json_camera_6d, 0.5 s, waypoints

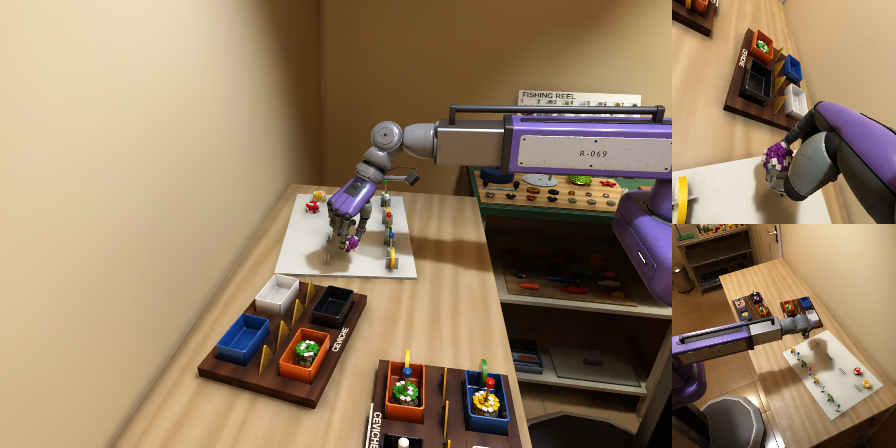R 30 35 1044, -7 85 52, -71 32 -63, 14, tips 15 24 122, 15 70 123, 7 34 80, -8 30 72, -17 31 64. Base. Camera 599, 1 -89 -46
{"arm": {"position": [0.030, 0.035, 1.044], "rotation": [0.705, 0.406, -0.582, -0.706, 0.325, -0.629], "gripper": 0.014, "thumb": [0.015, 0.024, 0.122], "index": [0.015, 0.070, 0.123], "middle": [0.007, 0.034, 0.080], "ring": [-0.008, 0.030, 0.072], "little": [-0.017, 0.031, 0.064]}, "base": [0.000, 0.000, 0.000]}

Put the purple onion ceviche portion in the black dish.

{"arm": {"position": [0.015, 0.068, 0.980], "rotation": [0.915, 0.263, -0.306, -0.394, 0.424, -0.815], "gripper": 0.000, "thumb": [0.015, 0.028, 0.121], "index": [0.015, 0.065, 0.123], "middle": [0.007, 0.034, 0.079], "ring": [-0.009, 0.030, 0.070], "little": [-0.017, 0.031, 0.064]}, "base": [0.000, 0.000, 0.000]}
